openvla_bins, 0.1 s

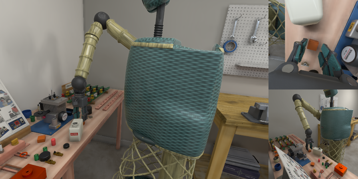R -352 183 934, -7 95 30, -96 -15 23, 47. Base. Camera 529, 7 -95 -29

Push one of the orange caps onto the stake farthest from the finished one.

128 131 129 128 128 128 108 128 128 128
